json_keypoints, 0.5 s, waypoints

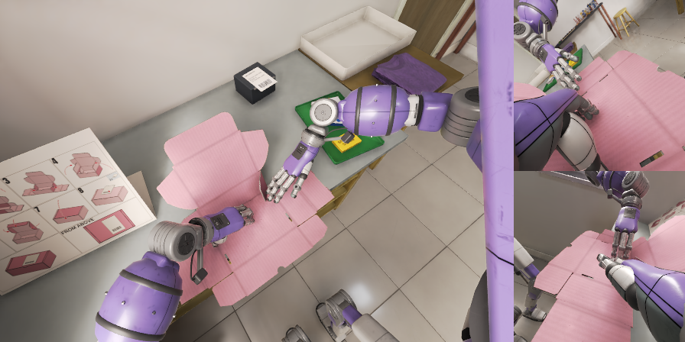R 431 -148 830, -33 1 -94, 4 100 0, 30, tips 55 104 75, 27 144 97, 5 153 101, -18 144 98. L 440 89 815, 10 -2 -99, -3 100 -2, 96, tips 15 11 122, 21 -106 124, 4 -107 125, -13 -107 122. Base. Camera 243 101 1453, 44 -24 -87, -56 -83 -6
{"right": {"points": [471.2, -149.7, 942.9, 430.0, -173.0, 829.9, 432.1, -123.4, 829.8], "thumb": [55.4, 103.7, 74.8], "index": [26.9, 143.7, 96.6], "middle": [4.8, 153.0, 101.5], "ring": [-17.8, 144.1, 97.8]}, "left": {"points": [428.0, 91.4, 934.4, 438.2, 147.1, 813.7, 441.5, 31.2, 816.3], "thumb": [15.0, 11.3, 122.4], "index": [21.3, -106.1, 124.0], "middle": [4.1, -106.7, 125.5], "ring": [-12.5, -107.1, 121.7]}, "base": [0.0, 0.0, 0.000]}

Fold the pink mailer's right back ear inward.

{"right": {"points": [475.9, -117.0, 931.6, 449.2, -139.8, 814.2, 453.2, -90.1, 814.2], "thumb": [55.2, 103.8, 74.8], "index": [26.6, 142.8, 97.4], "middle": [4.8, 153.4, 101.3], "ring": [-17.4, 145.2, 97.0]}, "left": {"points": [429.0, 87.9, 923.9, 437.4, 148.1, 805.4, 441.1, 32.3, 803.4], "thumb": [16.0, 7.3, 123.4], "index": [21.3, -105.4, 123.9], "middle": [3.1, -107.3, 126.7], "ring": [-12.4, -107.2, 121.7]}, "base": [0.1, 0.1, 0.000]}
